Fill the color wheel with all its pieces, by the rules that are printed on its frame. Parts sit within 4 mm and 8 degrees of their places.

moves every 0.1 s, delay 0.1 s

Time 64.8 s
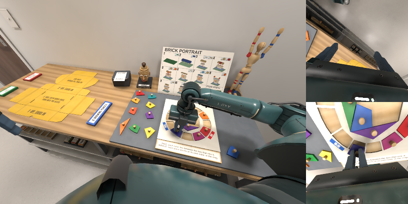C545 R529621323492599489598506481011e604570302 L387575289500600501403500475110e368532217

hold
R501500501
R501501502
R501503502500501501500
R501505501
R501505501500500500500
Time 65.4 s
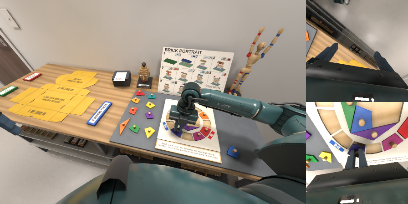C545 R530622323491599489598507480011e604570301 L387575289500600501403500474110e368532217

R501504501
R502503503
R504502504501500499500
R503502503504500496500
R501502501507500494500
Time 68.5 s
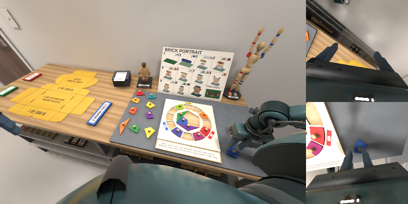C545 R588619303500600500598500481028e631522259 L387575289500600501403500474110e368532217

R504503499
hold
hold
hold
R499506500
R499512499
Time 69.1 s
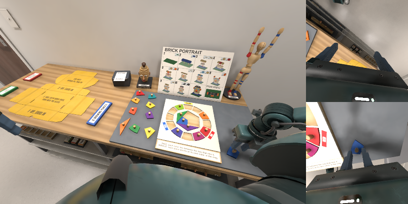C545 R590620302500600500598500481028e631521258 L387575289500600501403500474110e368532217

R500515499
R500515499499500500489
R500511500
R499507500
hold
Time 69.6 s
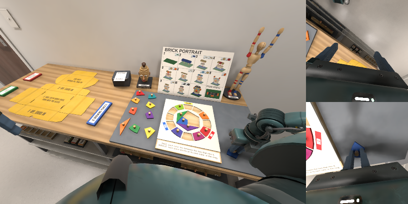C545 R589627302500600499598500481017e631525262 L387575289500600501403500475110e368532217

hold
hold
R500500500500500500483
hold
hold
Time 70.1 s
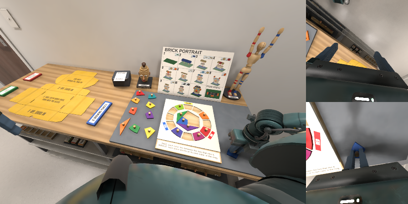C545 R589628302500600499598500481012e631525262 L387575289500600501403500474110e368532217

hold
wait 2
R497494502500499500500
R491486505500496500500
R478477511501490500500
R464471518500484500500
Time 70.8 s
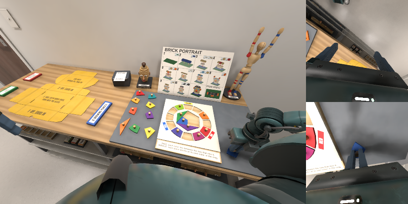C545 R588625303500600500599500483011e631525262 L387575289500600501403500474110e368532217

R450469526500477500500
R441472531500472501500
R437480533499470502500
R435489533499470503500
R434496533500470505500e457550558
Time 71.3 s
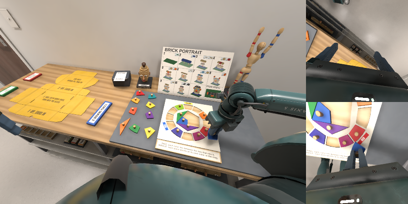C545 R562611316499600499597501525011e627547280 L387575289500600501403500474110e368532217

R435502532501470505500e453537552
R440508530501472506500
R446513526501475506500
R460516519501482506500
R475519512501489505500
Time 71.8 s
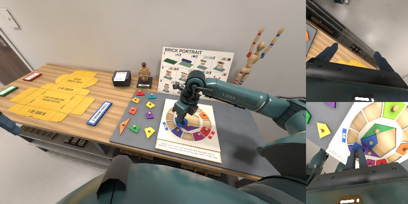C545 R529612332491600497571509570011e603567304 L387575289500600501403500475110e368532217

R489518506500495504500
R496515502
R499510500
R500505499500500501500
hold
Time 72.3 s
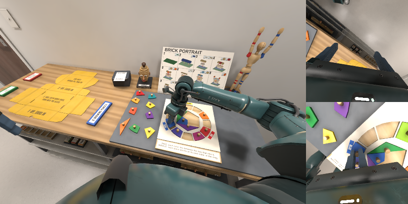C545 R522620335486599495562512577011e598571306 L387575289500600501403500475110e368532217

hold
hold
R500503499
R500506498500500501500
R500506499
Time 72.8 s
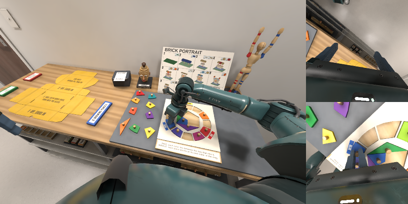C545 R522621334485599495562513577011e598571306 L387575289500600501403500474110e368532217

R502504500
R504503502
R506502502501500499500
R504502501502500495500
R501502500503500491500
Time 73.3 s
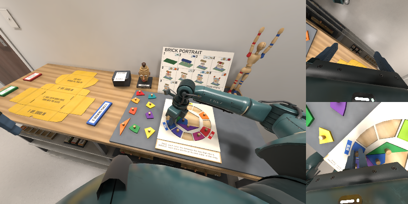C545 R523623335485599496562513577011e600572304 L387575289500600501403500474110e368532217

R500503500503500489500
R499503500502500491500
R500502500501501495500
hold
hold
